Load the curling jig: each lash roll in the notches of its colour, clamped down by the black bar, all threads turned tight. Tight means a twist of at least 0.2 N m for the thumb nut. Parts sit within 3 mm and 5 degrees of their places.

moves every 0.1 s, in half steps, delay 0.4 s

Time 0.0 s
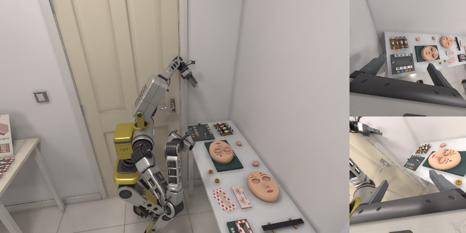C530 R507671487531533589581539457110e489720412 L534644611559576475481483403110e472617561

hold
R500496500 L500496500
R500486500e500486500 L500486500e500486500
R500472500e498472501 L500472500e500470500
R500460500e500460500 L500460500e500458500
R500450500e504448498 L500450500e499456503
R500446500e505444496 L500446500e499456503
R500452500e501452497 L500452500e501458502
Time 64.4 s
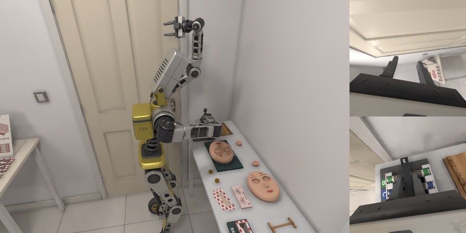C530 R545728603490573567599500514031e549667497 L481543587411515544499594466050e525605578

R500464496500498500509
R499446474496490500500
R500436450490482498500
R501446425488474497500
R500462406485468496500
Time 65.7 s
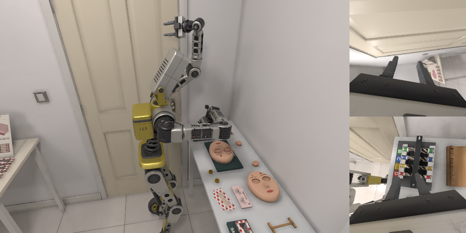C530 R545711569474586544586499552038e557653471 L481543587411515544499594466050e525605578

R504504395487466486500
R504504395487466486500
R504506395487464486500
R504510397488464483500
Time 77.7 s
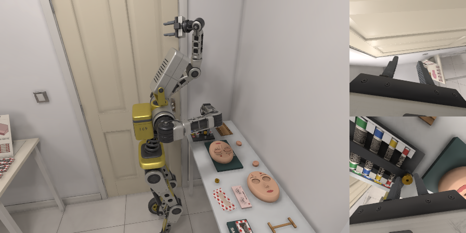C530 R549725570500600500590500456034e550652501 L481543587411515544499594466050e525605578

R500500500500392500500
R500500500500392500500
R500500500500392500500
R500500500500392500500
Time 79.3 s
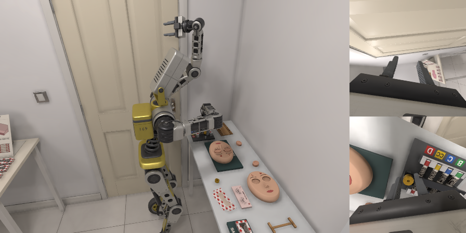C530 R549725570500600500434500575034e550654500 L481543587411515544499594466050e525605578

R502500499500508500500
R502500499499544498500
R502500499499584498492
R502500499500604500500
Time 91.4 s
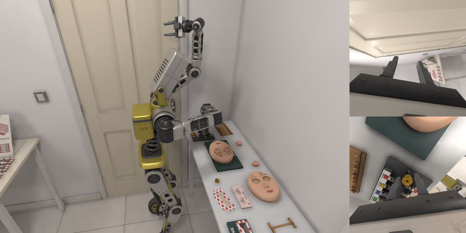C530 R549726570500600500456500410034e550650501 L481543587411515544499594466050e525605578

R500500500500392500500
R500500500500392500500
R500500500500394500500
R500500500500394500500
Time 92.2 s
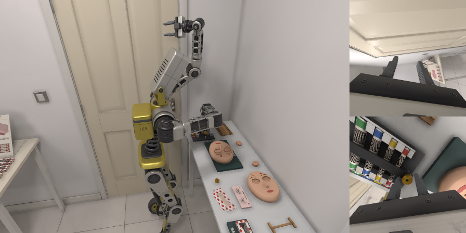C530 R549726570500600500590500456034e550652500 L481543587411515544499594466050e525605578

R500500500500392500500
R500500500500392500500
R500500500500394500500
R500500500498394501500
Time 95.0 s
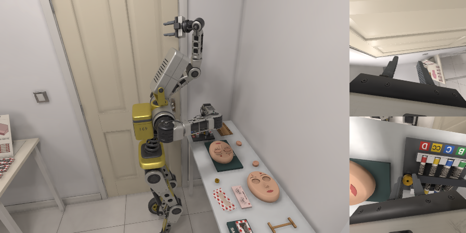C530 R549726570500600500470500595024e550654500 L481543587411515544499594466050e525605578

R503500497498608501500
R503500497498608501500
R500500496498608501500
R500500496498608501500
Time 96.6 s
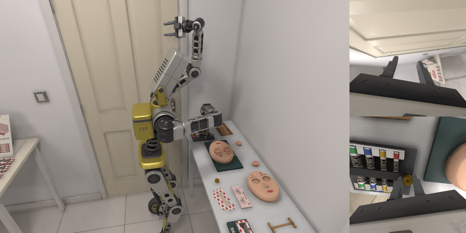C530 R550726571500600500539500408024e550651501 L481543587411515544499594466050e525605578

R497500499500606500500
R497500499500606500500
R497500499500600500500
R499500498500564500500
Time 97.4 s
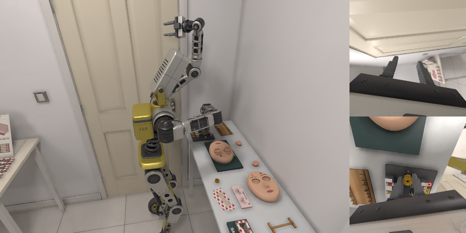C530 R549726570500600500407500464024e549649501 L481543587411515544499594466050e525605578

hold
hold
hold
R501500502500492500500
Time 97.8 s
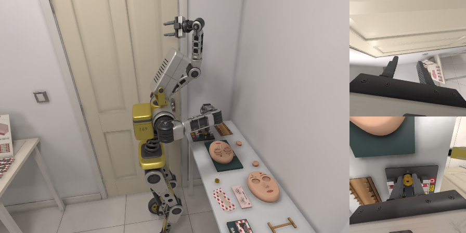C530 R549726570500600500405500469024e549649501 L481543587411515544499594466050e525605578

R501500502500456500500
R498500501500416500500
R500500500500398500500
R500500500500394500500
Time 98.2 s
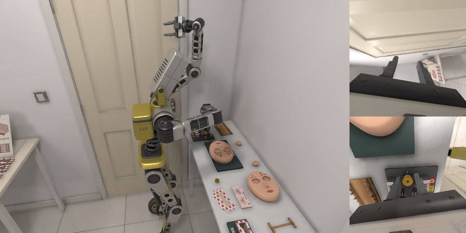C530 R549726570500600500405500468034e549649501 L481543587411515544499594466050e525605578

R500500500500392500500
R500500500500392500500
R500500500500394500500
R500500500500394500500
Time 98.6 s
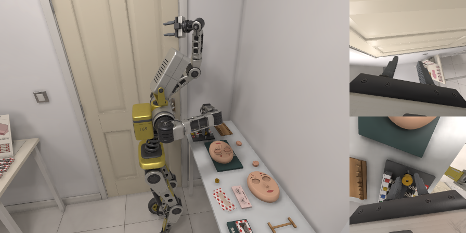C530 R549726570500600500432500427034e550650501 L481543587411515544499594466050e525605578

R500500500500394500500
R500500500500392500500
R500500500500392500500
R500500500500394500500
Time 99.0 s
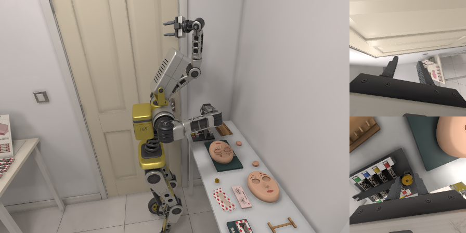C530 R549726570500600500503500400034e550651501 L481543587411515544499594466050e525605578

R500500500500394500500
R500500500500392500500
R500500500500392500500
R500500500500394500500
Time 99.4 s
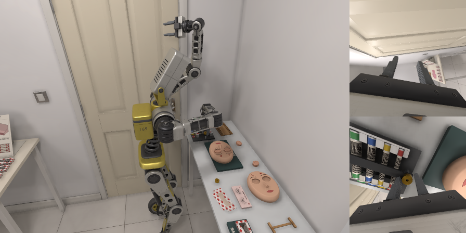C530 R549726570500600500573500432034e550652501 L481543587411515544499594466050e525605578

R500500500500394500500
R500500500500394500500
R500500500500392500500
R500500500498392501500
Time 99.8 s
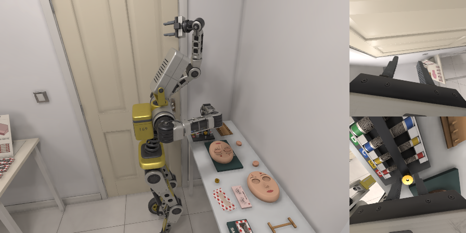C530 R549726570500600500600500504034e550652500 L481543587411515544499594466050e525605578

R500500500498394501500
R500500500501394502500
R500500500501394502500
R500500500500400500500
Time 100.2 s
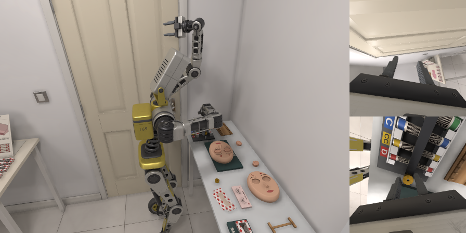C530 R549726570500600500561500579034e550653500 L481543587411515544499594466050e525605578

R500500500500436500500
R500500500500476500500
R500500500
R500500500500500500492
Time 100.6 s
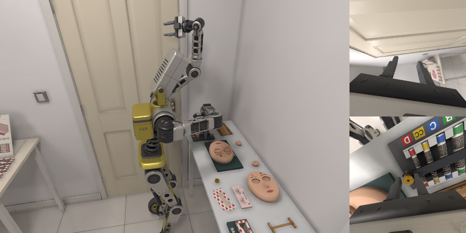C530 R549726570500600500497500600034e550654500 L481543587411515544499594466050e525605578

hold
R500500500500500500492
hold
R501500497500500500492
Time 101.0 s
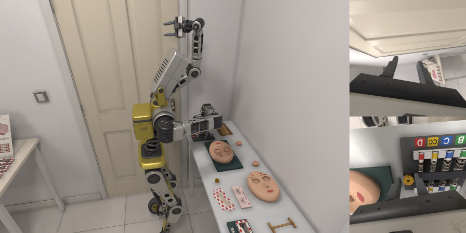C530 R549726570500600500469500595034e550654500 L481543587411515544499594466050e525605578

hold
R501500497500508500500
R501500497500546500500
R501500497500586500500
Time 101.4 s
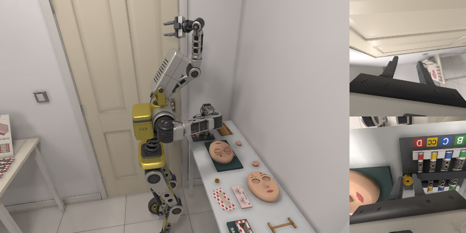C530 R549726570500600500469500595024e550654500 L481543587411515544499594466050e525605578

R501500497500604500500
R501500497500608500500
R501500497500610500500
R501500497500612500500e500488504
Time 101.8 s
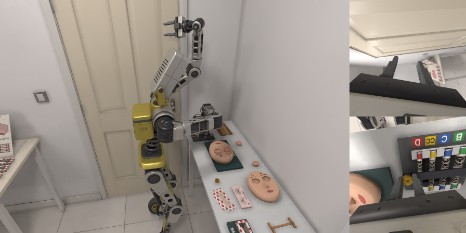C530 R549726570500600500490500599024e550654500 L481543588411515544499594466050e525605578

R501500497498610501500
R501500497498610501500
R500500496498610501500
R500500496498610501500
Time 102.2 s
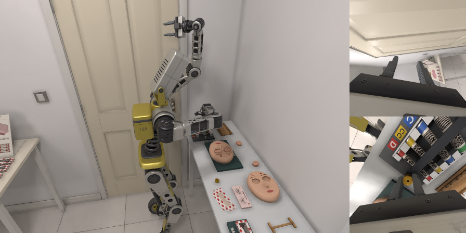C530 R549726571500600500555500584024e550654500 L481543588411515544499594466050e525605578

R500500496498610501500
R500500496498610501500
R498500496498610501500
R498500496498610501500
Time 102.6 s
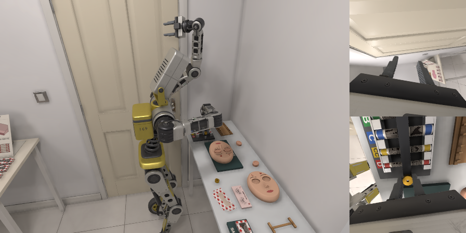C530 R549726571500600500600500510024e550652501 L481543588411515544499594466050e525605578

R498500496498610501500
R498500496498610501500
R498500496498610501500
R498500496498608501500
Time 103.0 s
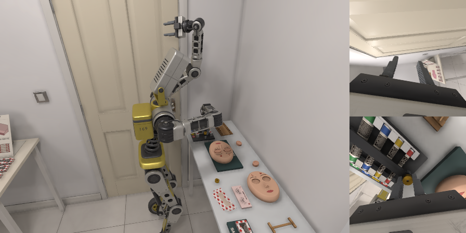C530 R549726571500600500583500444024e550651501 L481543588411515544499594466050e525605578

R498500496500594500500
R498500496500578500500
R497500499500566500500
R497500499501560502500
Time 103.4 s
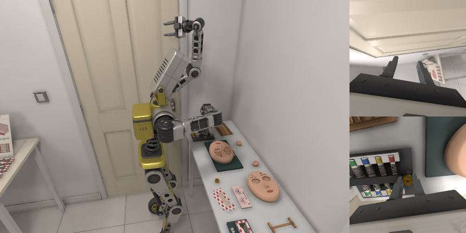C530 R550726570500600500508500400024e550650501 L481543587411515544499594466050e525605578

R497500499501552502500
R499500498500544500500
R499500498500528500500
hold
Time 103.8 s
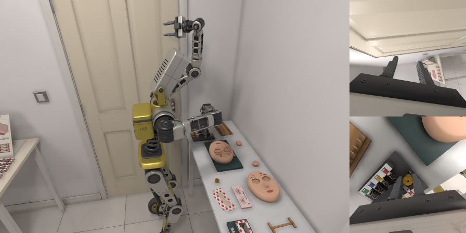C530 R550726570500600500455500411024e549650501 L481543587411515544499594466050e525605578

hold
R499500498498502501514
hold
hold
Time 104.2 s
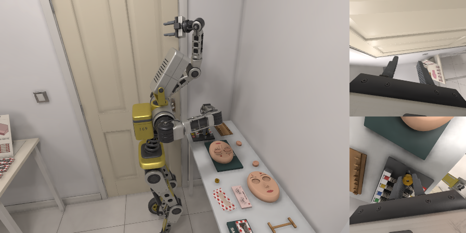C530 R549726570500600500435500424024e550649501 L481543587411515544499594466050e525605578

hold
R500498500
R500484500
R500468496
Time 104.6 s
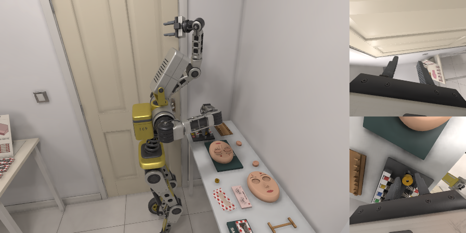C530 R549726570500600500435500424038e549649501 L481543587411515544499594466050e525605578

R507458473500490500500
R514456443500478500500
R521464420500468500500
R521476410501464502500
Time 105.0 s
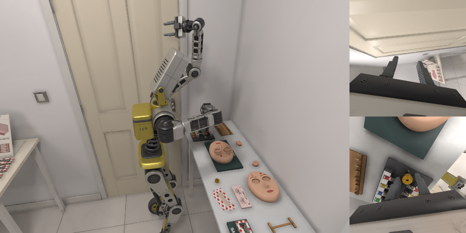C530 R549723570500600500434500425038e550647501 L481543587411515544499594466050e525605578

R519484406501464502500
R517488405500464500500
R514494404500462500500
R512496405498462501500
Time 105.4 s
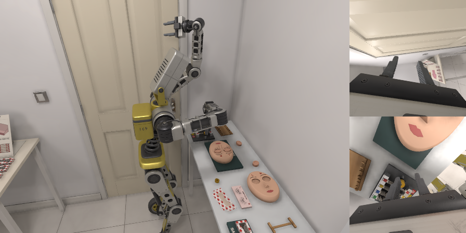C530 R553716557500600500448500414038e554642490 L481543587411515544499594466050e525605578

R511498403498462501500
R508500405498462501500
R505502404500464500500
R504504402500464500500
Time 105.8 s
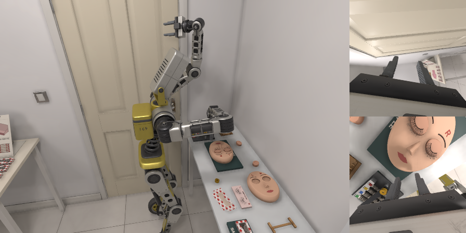C530 R556713537500600501474501404038e556639469 L481543587411515544499594466050e525605578

R502506401498462501500e467494412
R500508402498462501500
R496510403500462500500
R494512402500464500500
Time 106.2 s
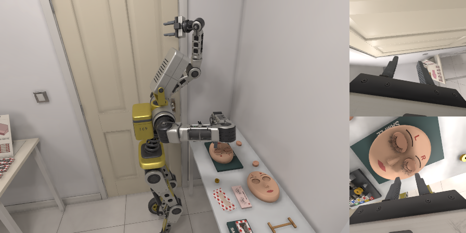C530 R557713516500600501501501400038e554639449 L481543587411515544499594466050e525605578

R494516402500464500500
R491522401498462501500
R489528406498464501500
R488532415498468501500
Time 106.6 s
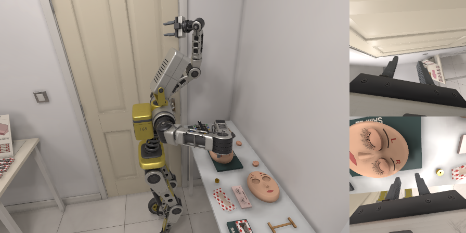C530 R557716492500600501531501405038e542640424 L481543587411515544499594466050e525605578

R490536434500474500500e448512457
R491540451500482500500
R496534471499490498500
R499526487500494500500
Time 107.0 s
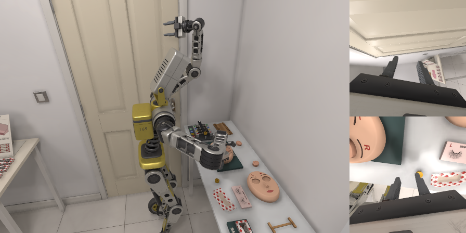C530 R555720475499600500552500415038e531644412 L481543587411515544499594466050e525605578

R498514496
hold
hold
hold
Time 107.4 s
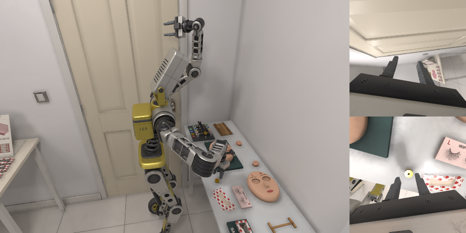C530 R553728466500600500562500422038e522646406 L481543587411515544499594466050e525605578

hold
R504492500500506500500
R508484499499510498500
R507484497499518498500
R505492496498524501500
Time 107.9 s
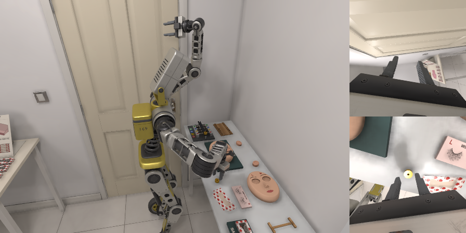C530 R553729465499600500563501422038e522647406 L481543587411515544499594466050e525605578

R500500496500524500500
R494506496500520500500
R490512498500516500500
R493516499500510500500
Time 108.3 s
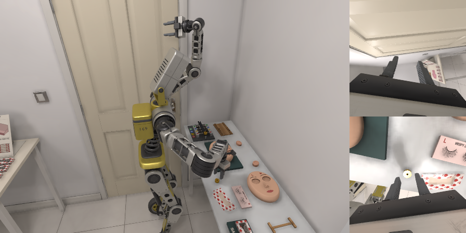C530 R554726465500600500555500416038e522647405 L481543587411515544499594466050e525605578

hold
R499504498
R500500500
hold
